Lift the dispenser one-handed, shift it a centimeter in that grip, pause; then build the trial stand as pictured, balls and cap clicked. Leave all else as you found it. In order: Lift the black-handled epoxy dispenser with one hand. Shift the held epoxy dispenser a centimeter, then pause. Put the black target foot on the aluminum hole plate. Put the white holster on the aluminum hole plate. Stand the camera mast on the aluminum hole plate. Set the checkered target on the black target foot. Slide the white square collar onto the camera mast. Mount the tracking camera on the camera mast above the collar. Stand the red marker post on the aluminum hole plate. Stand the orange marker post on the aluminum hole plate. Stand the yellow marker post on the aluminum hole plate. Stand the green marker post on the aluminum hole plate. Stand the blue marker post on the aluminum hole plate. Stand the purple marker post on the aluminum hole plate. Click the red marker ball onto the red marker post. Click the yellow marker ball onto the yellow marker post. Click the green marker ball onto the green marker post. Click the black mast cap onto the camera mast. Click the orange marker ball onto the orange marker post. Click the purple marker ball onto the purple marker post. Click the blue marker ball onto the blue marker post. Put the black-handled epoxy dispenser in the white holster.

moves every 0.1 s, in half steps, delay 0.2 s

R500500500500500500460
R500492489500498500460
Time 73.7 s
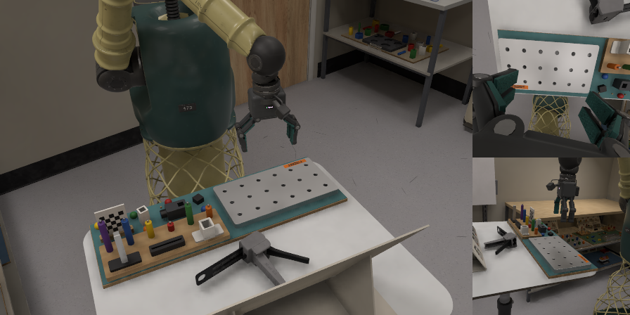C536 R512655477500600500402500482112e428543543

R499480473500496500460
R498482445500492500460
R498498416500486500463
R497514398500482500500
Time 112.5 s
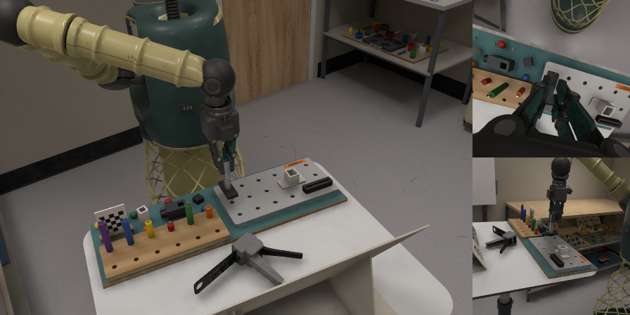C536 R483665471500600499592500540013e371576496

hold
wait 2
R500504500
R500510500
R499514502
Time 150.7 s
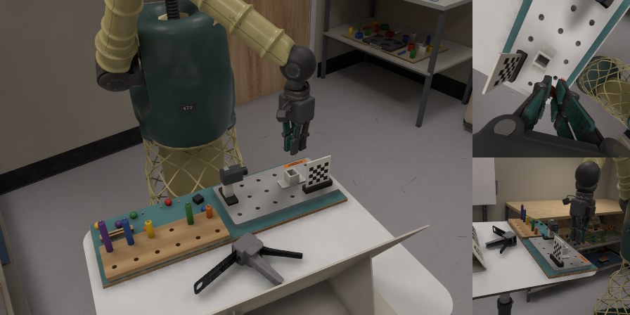C536 R535670494500600500438500578011e439555531

R511536509e503526469
R501518503
hold
hold
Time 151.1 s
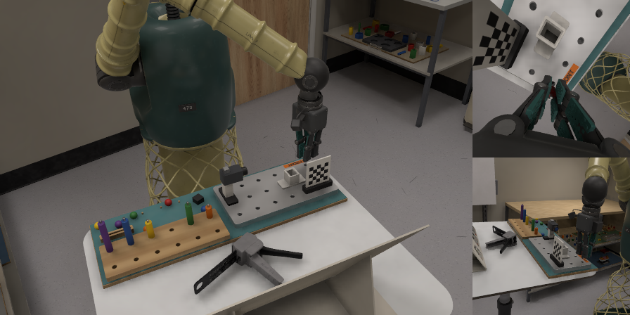C536 R541679498500600500438500578011e441561524

hold
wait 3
R498500499
hold
hold
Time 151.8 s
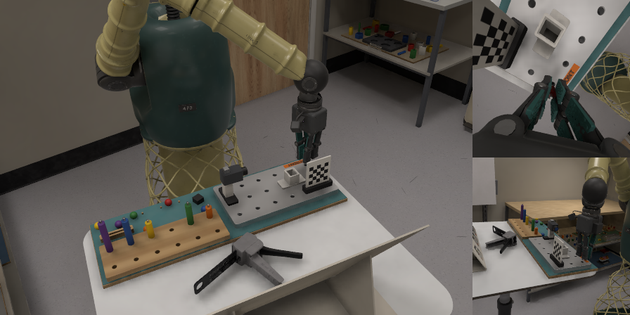C536 R540679498500600500438500578011e441561524

hold
R498502499503500499500
R496506498505500498500
R496508498505500498500
R497510501
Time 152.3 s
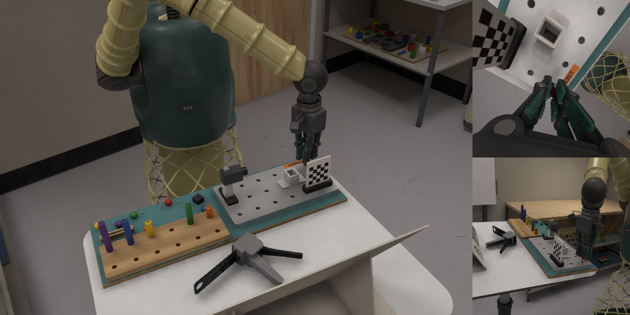C536 R540680497501600502438499578011e440561523

R501512503
R501512503
R500514500
R500514500
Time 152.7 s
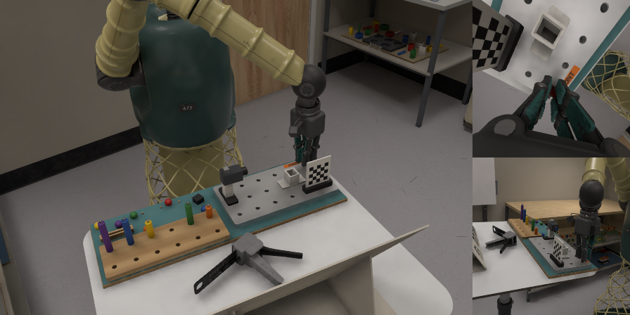C536 R540682498501600503438498578011e440562522

hold
R500502500
hold
hold
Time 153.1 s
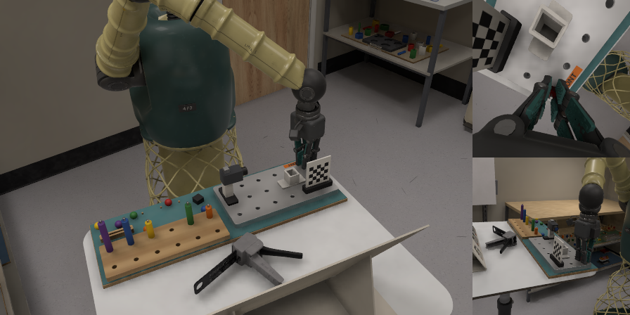C536 R540684498501600503438499578011e441563521

R500500500500500500513
hold
hold
hold
hold
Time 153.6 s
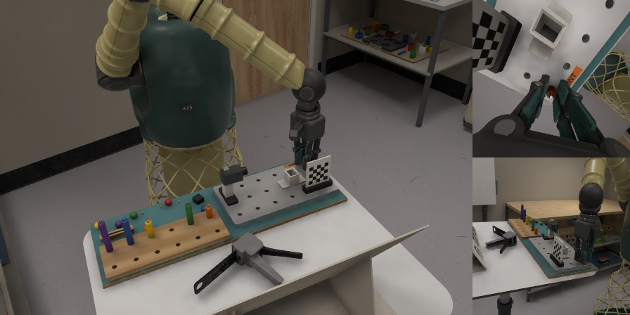C536 R540684497501600503438499578024e441563521

hold
R500480500
R498460499e483488504
R495444496e474482504
R487438490e469478506
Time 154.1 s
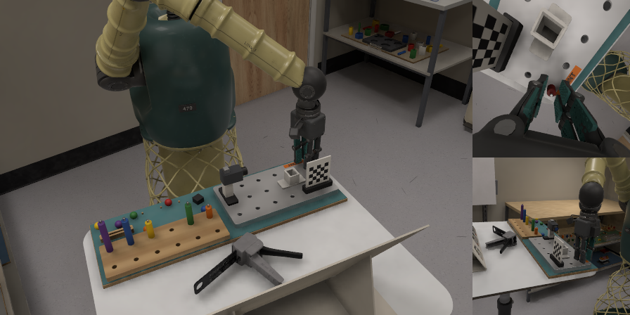C536 R540680497501600503438499578024e439562522

R467434475e454474501
R444436458500500500506e437476494
R426450444e427480488
R418468438e427488483
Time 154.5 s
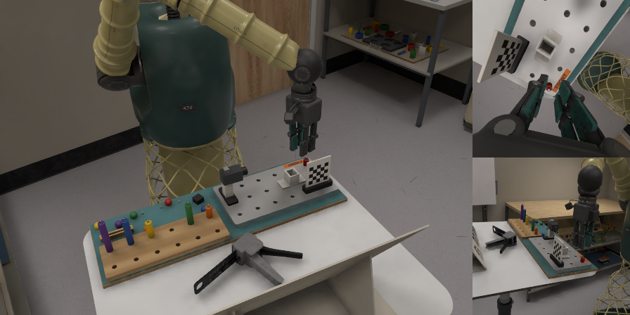C536 R533666492502600502438499578028e429556522

R418482438499500502500e430492480
R416486437e432496481
R415488439e433496484
R414488438499500502500e434498486
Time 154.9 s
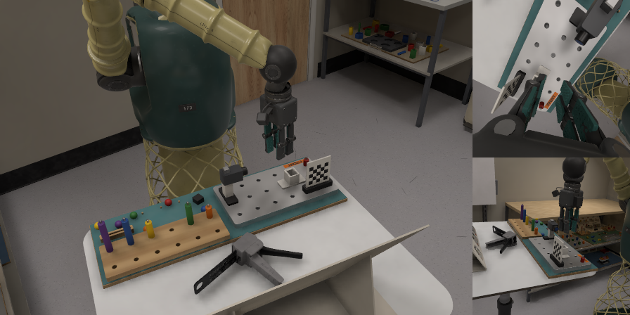C536 R515661479502600502438499578030e413554519

R416488437e434500486
R416488437e436504487
R415490439499500502500e436504487
R415494439e438508486
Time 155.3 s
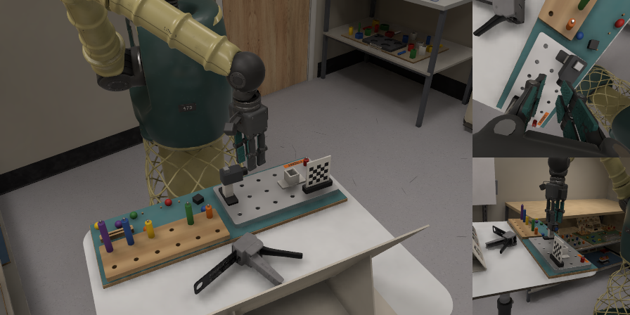C536 R496659465501600502438499578030e398554515

R419510441e446512483
R425532443e454518480
R444552458499500502500e470522478
R465562476e488522477
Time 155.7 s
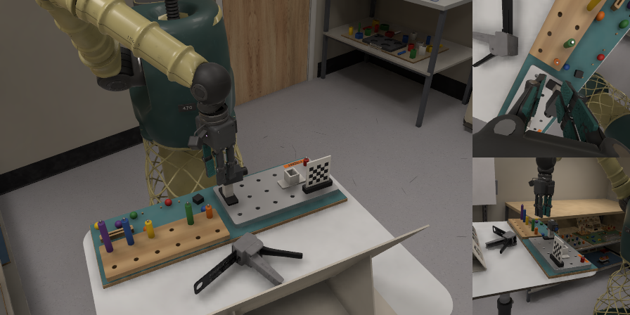C536 R479661453501600502438499578030e385557511

R484552491e501516483
R496536498497500501500e505508489
R500518500e504504495
hold
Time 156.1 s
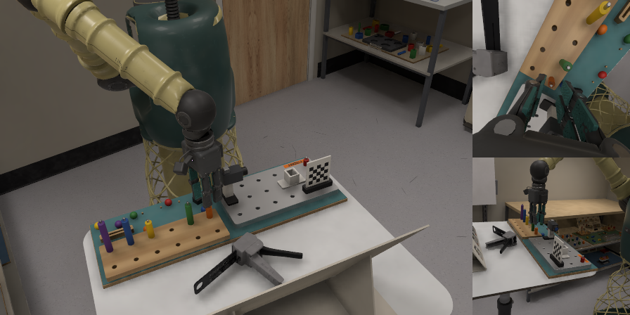C536 R474672449500600501438499578030e384561507

R501500503
hold
hold
hold
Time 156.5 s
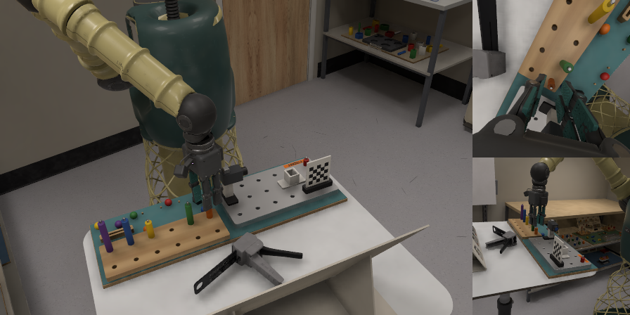C536 R474673449500600501438499578030e384561507

R500514500
R500530500
R500538500
R500538500
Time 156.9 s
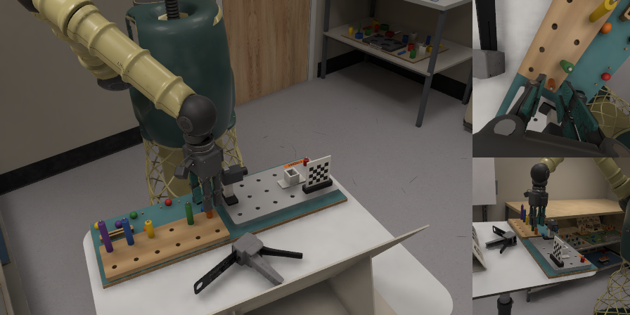C536 R474676449500600501438500578030e385562507

R501530503
R501520503
hold
R500502500e495504496
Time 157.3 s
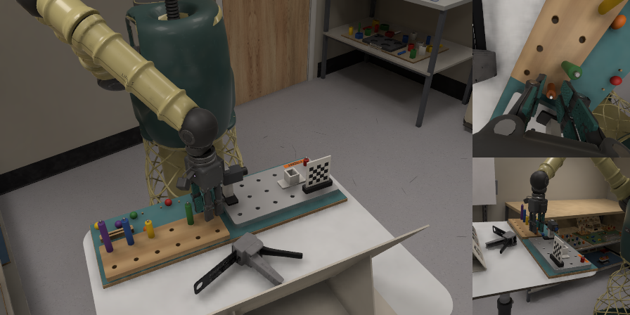C536 R474683450500600501438499578030e387564505

R500500500498500499470
R500500500
hold
hold
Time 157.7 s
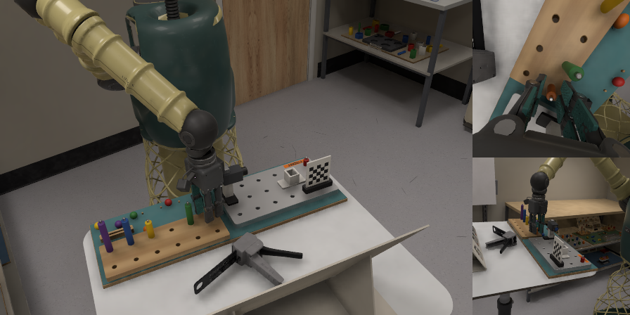C536 R474683449501600500438500578016e387564505

hold
hold
R502480501
R500456500
R500428500e482480521
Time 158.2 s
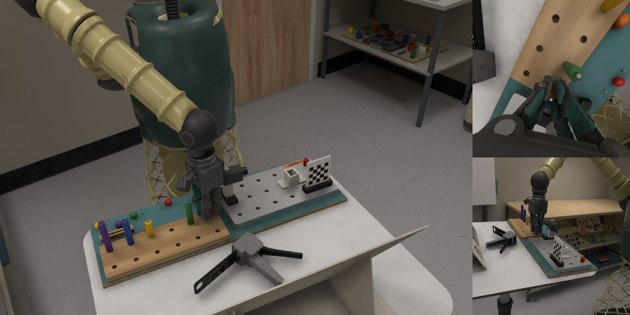C536 R474683449501600500438500578010e387563505

R502412501e481478524
R511402509502500501500e488472532
R526404526e500470535
R545424546e518468534
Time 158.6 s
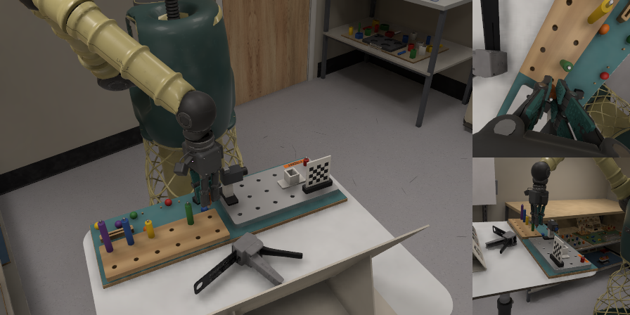C536 R474667450501600500438500578010e383558511

R561452564e534472532
R572478575e546476529
R577498579e551482522
R573512578e554488517
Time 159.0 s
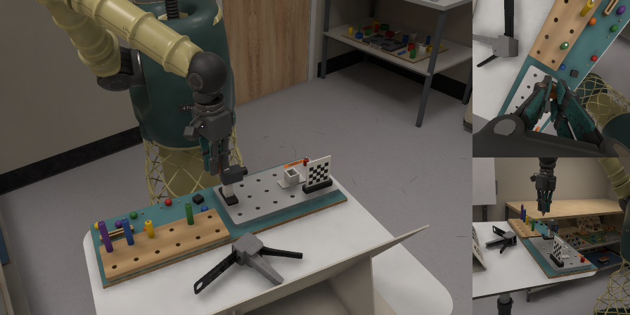C536 R484652461500600501438500578010e390552518

R570528574503500499500
R561552566
R549574552e554512495
R529584533e542520484
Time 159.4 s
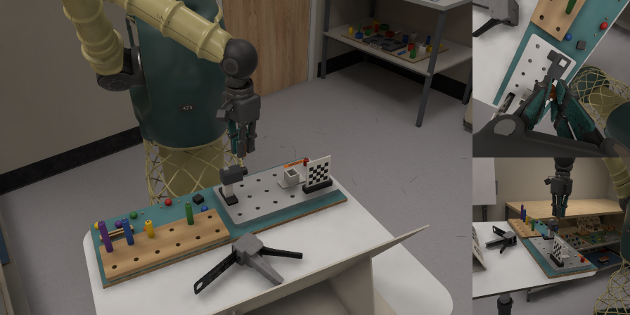C536 R500656477500600501438499578010e403550522

R511580514e531522479
R503562503
R499542502
R499520502
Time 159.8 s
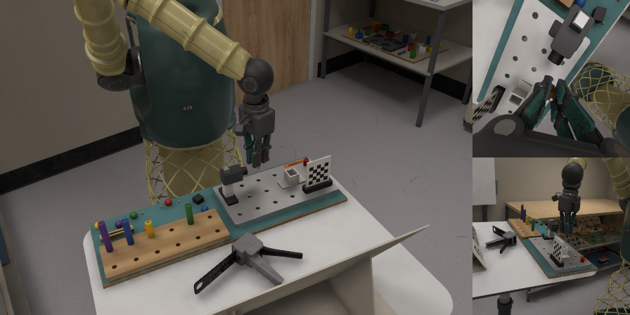C536 R506673483500600502438499578010e410554518

hold
hold
hold
R500504500
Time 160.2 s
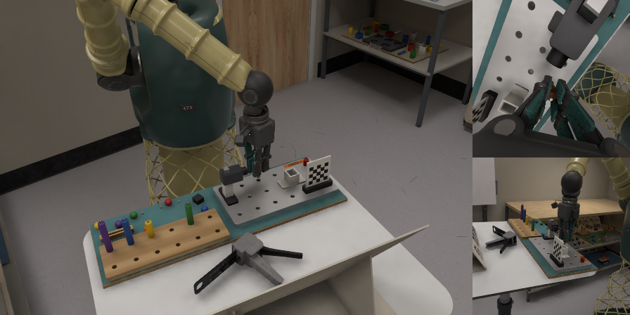C536 R506677483500600501438499578010e411555518

R501508498498500499500
R501510498
R500510500
R499512502
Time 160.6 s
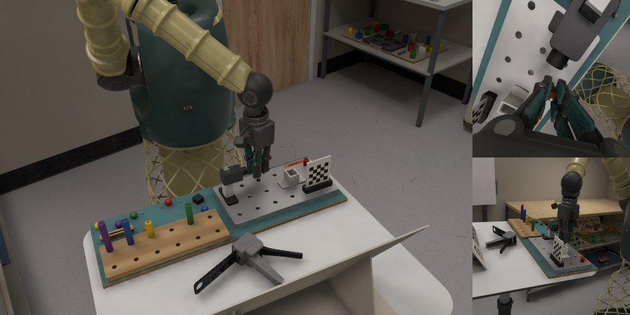C536 R506679483501600501438500578010e412555518

R499514502
R500514500
R500516500
R500510500
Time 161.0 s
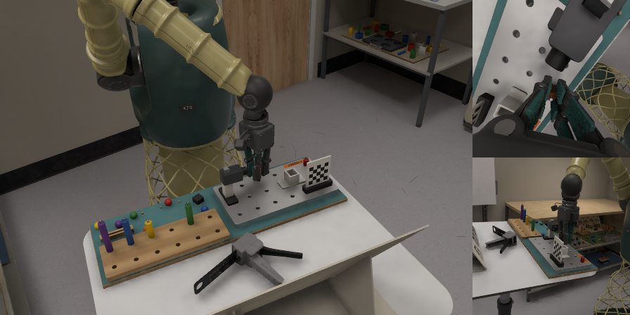C536 R505681483501600501438500578010e413555517

hold
hold
R500502500500500500513
hold
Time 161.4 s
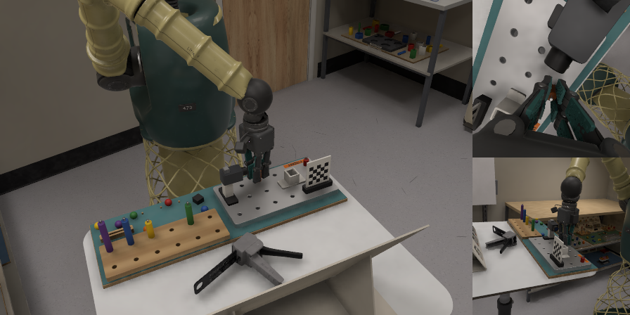C536 R505682483501600501438500578010e414556517

R502500501
R502498501
hold
hold
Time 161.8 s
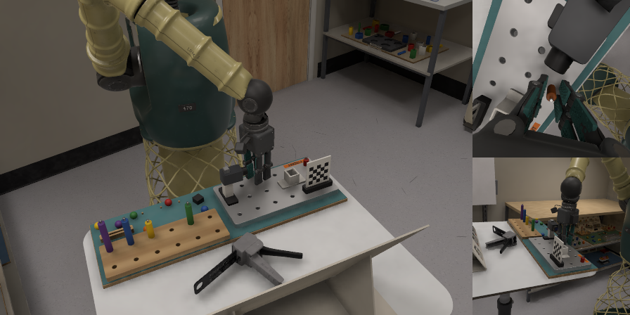C536 R506683483501600501438500578024e414556517

R500480500e489498500
R500462500e481492505
R498448499e477486512
R495442496500498500500e475484513
R484428486500490500500e459484508
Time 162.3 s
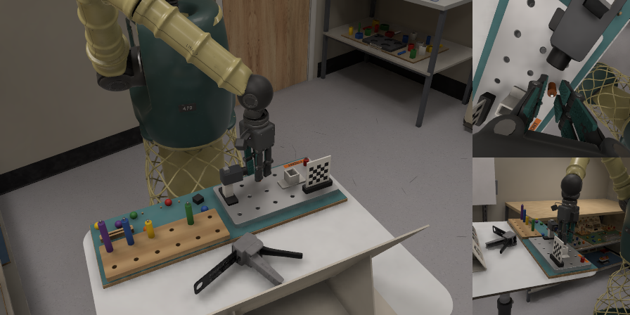C536 R505677483501600501438500578024e410554518

R467420475500482500506e440488502
R449434462500472500500e426500489
R439456456502466501500e423512477
R437478450502462501500e425520472
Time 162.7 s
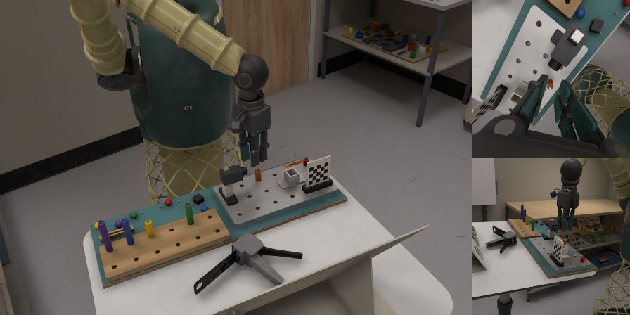C536 R501662479501600500431501572024e398552519

R435490450499462502500e430524471
R434496451499462502500e431526472
R433496453500462500500e433526473
R434500451500462500500e434528476
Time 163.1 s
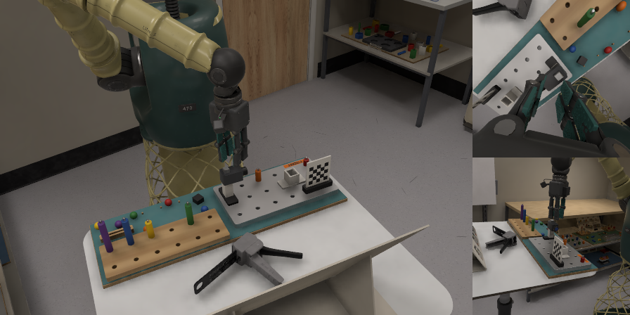C536 R486657469501600501413500550030e382557513

R436500452499464502500e438530477
R436500452499464502500e439532480
R436500452500464500500e440532482
R436500452500462500500e441532485
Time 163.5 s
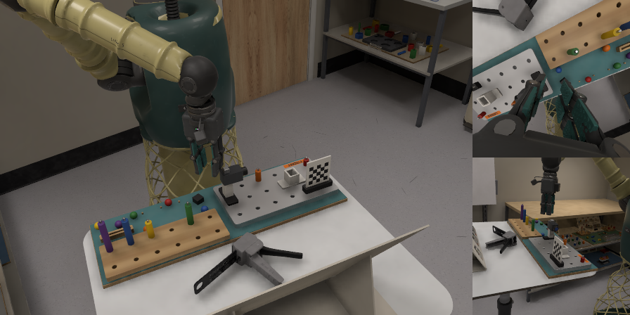C536 R472657458500600501403500524030e368563507

R435500454499462502500e443532486
R436502452499464502500e445534487
R436504452500464500500e448534488
R436512452500462500500e450536489
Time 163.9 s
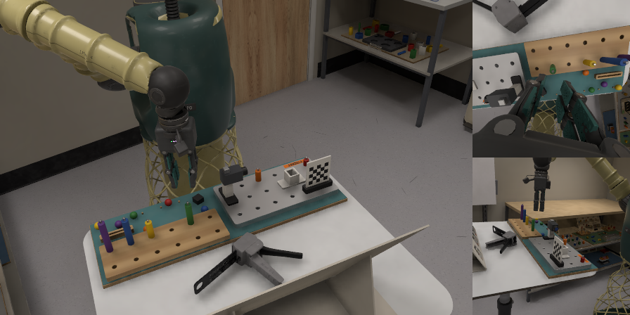C536 R458657448500600501400500496029e355571504

R437520455497464501500e453538488
R445538461497470501500
R457550468500476500500
R476548481500484500500
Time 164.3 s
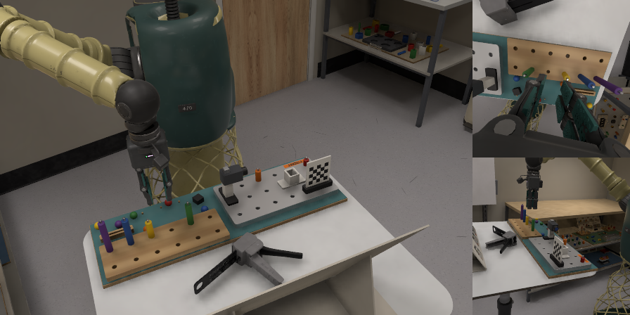C536 R444661438500600501405501469030e345579502

R492534492
R499518502499498502500
hold
hold
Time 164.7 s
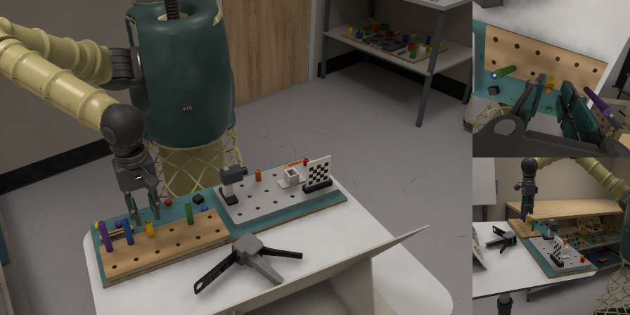C536 R439670434501600501408501460030e343583499

hold
R502514501
R502528501498502499500e500512491
R500536500e498516490
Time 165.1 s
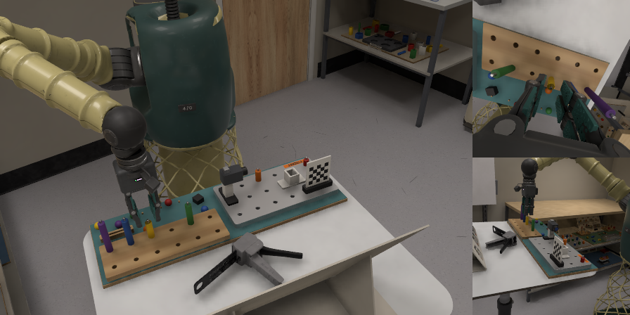C536 R439670435500600501408500460030e344583499

R500536500e500514491
R502526501e501510492
R502516501
R502508501
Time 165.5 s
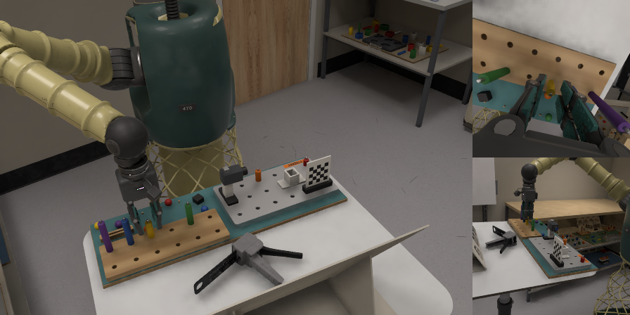C536 R439678435500600500408500461030e343586497

hold
hold
R500498500500500500470
hold
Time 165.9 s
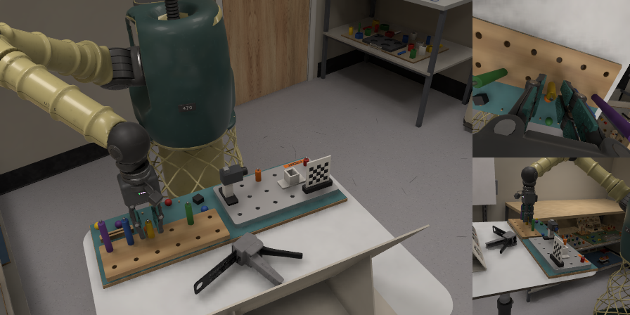C536 R439680434500600500408500461030e344586497

R500500500
hold
hold
hold
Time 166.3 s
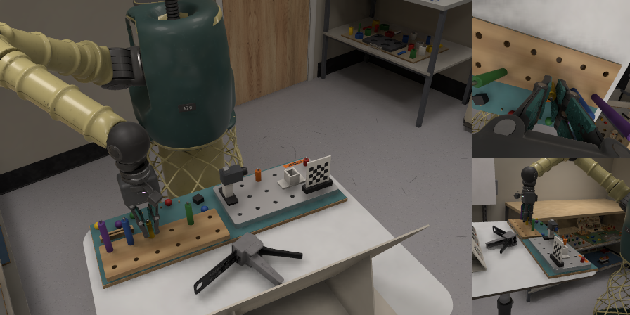C536 R439679434500600500408500461011e343586497

hold
hold
R502502501
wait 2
R502482501
R502460501
R505434502e500480515
R514418504e504474517
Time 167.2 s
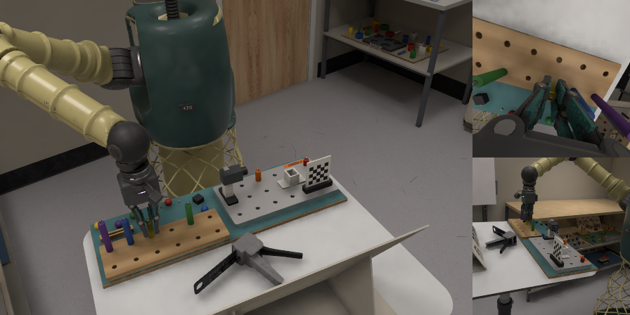C536 R439677434500600500408500461011e343584498

R533416510e522468514
R557428519e541466507
R581452529e557472499
R595478533e569478491
